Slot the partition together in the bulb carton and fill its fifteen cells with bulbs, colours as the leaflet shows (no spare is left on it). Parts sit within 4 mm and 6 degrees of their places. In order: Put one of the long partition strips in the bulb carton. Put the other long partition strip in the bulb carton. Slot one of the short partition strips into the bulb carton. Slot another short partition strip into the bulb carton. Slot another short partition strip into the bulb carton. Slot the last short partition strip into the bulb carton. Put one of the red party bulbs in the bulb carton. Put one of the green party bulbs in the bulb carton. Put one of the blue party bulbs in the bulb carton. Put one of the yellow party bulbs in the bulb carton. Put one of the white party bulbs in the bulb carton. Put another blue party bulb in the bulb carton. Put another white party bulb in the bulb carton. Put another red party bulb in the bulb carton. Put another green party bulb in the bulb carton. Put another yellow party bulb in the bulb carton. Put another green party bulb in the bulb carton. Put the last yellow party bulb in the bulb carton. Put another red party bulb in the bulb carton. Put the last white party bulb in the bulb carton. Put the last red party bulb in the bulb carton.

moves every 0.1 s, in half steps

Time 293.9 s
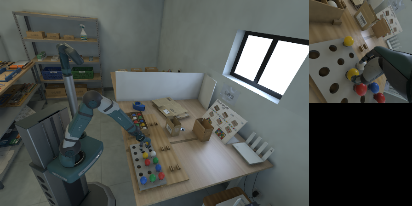C531 R504727451500598482583510555031t515515625i515578626m506544574e428606421

R508510475
R503504490
hold
hold
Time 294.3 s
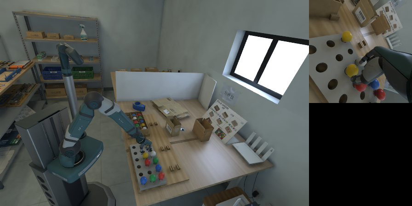C531 R505728448499598481584511554031t515515625i515578626m506544574e429606421

R501514498
R498528499t500505500i500495500
R498534499
R500530500t500505500i500495500
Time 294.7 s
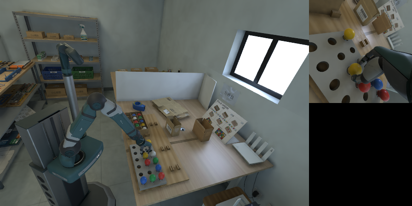C531 R505734448499598481584511554025t515519625i515574626m506544574e432608422

R500516500t500505500i500494500
R500506500t500501500i500498500
Rt501506499i501494499m500500498
Rt501509498i501491498m500500497
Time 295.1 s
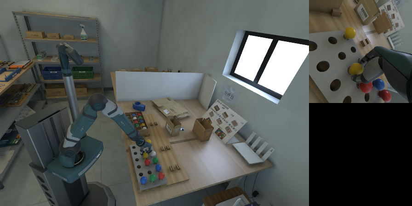C531 R505735448499598481584511554025t515519625i515574626m506544574e434609422

Rm500500497
Rt501509499m500500497
R498498499m500500497
R498486499m500500497
R500468500
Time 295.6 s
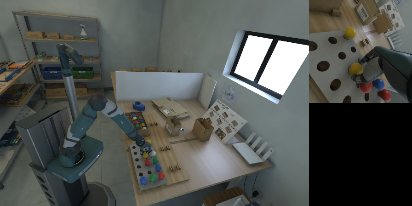C531 R505734448499598481584511554025t515519625i515573625m507544569e433608422

R500440500m500500497
R499422502
R496418507500498500500
R494426519500496500500m500500497
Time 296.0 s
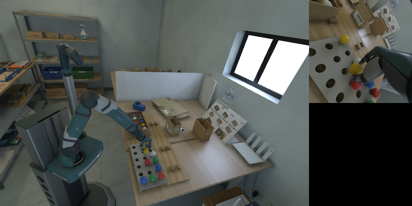C531 R505720449500598481583511554025t515519625i515573625m507544566e423603419

R487444546500488500500
R479464574500482500500
R473482593500478500500m500501498
R471496602500476500500
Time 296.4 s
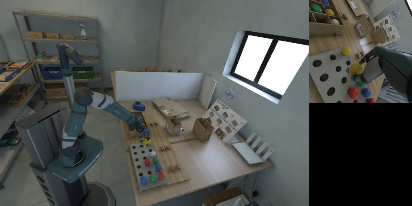C531 R501711462502598481576511564025t515519625i515573625m507544564e418602420

R467502606500476500500
R468500609500476500500
R465500609500476500500
R465500609502478501500
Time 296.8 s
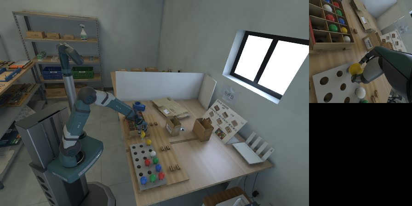C531 R495711484505598481564511576025t515519625i515573625m507545563e419603428

R465500609502478501500
R466500608501480498500
R467502606501480498500
R468506599500482500500
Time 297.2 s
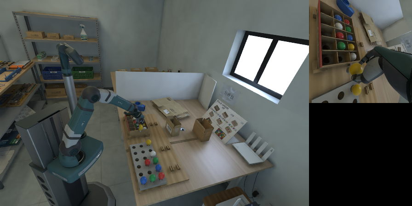C531 R489711506508598482551511585025t515519625i515573625m507545563e421607437

R474520577502486501500
R481532553503492500500
R489538528
R494534510
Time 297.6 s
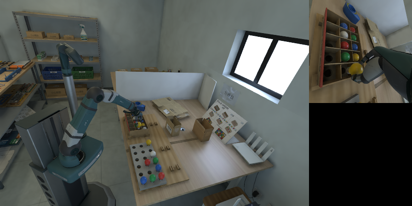C531 R485717518509598483545511589025t515519625i515573625m507545563e423611444

R497522500500500500500
hold
R500500500
hold
R500502500
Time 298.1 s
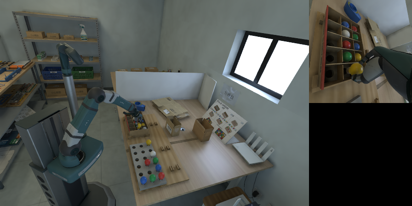C531 R485720518509598484545511589025t515519625i515573625m507545563e424612446

R500512500
R502524501499500502500
R503536503
R502538501
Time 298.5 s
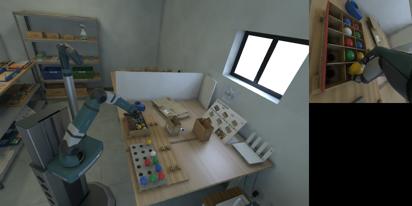C531 R486726519508598483545512588025t515519625i515573625m507545563e426615448

R500532500t500509498
R500522500
hold
hold
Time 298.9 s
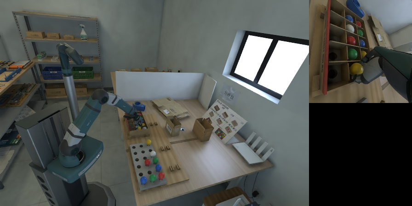C531 R486730519509598483545512588025t515519624i515573625m507545563e428617450

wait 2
Rt500507499i501493499
Rt500502500i500498500
R500498500t500499500i500501500
R500496500t500497500i500503500
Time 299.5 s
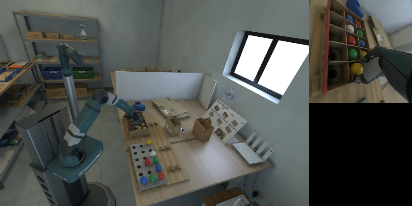C531 R486729519509598483545511588027t515518624i515575625m507545563e428617450

R500494500t500497500i500503500
R498492499t500499500i500500499
R501480496t500497500i500502500
R503468490499502502500
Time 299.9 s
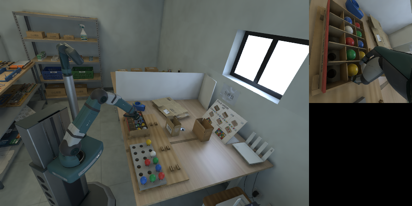C531 R486726518509598483545512588030t515516624i515577625m507545563e427616449

R517464467499508502500t500499500m500499505
R531470442502518501500m500498507
R542484417505526504500m500499509
R550494401505532504500
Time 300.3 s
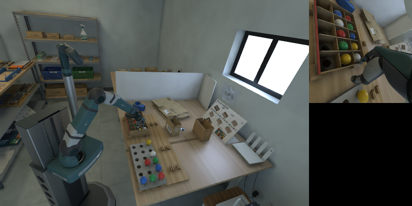C531 R492721505504599484558511581030t515515624i515578625m507543570e426611442

R554498396506536505500m500501505
R553500401506536505500
R552500402506536505500
R550502401506536505500
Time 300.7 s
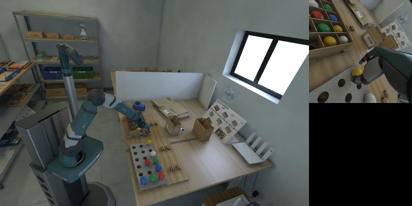C531 R502721485496599488577510563031t515515624i515578625m507544574e428609433

R550502401506538505500
R549502402506536505500
R551500404507536504500
R550500401506536502500
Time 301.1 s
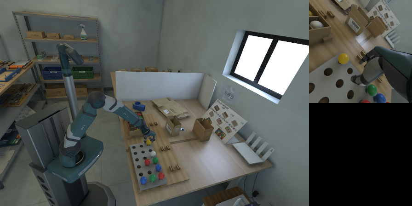C531 R512722466491599496591510541031t515515624i515578625m507544574e431608426

R551504397506536502500
R553508395506536502500
R549518400504532501500
R544528409504528501500
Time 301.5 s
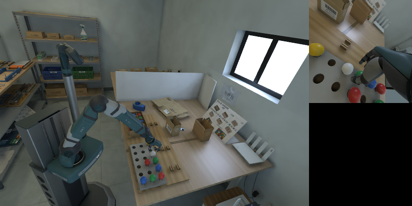C531 R522724446489599502598511518031t515515624i515578625m507544574e436610420

R531528432503520500500
R520522454500510500500
R511512475498504499500
hold
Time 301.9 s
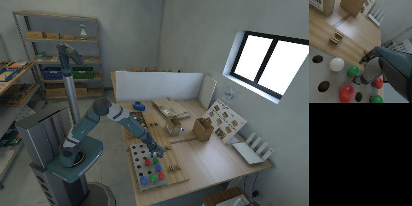C531 R526728438489599504599511510031t515515624i515578625m507544574e441612417

hold
hold
hold
hold
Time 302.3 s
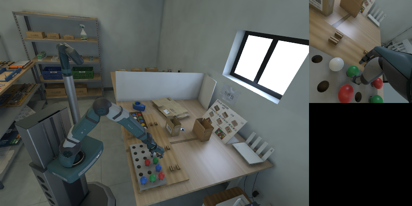C531 R526728437489599504599510510031t515515624i515578625m507544574e441612417

hold
hold
hold
hold
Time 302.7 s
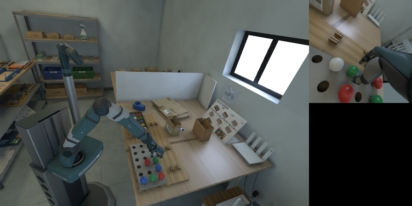C531 R526728437489599504599510510031t515515624i515578625m507544574e441612417

hold
hold
hold
R497514500
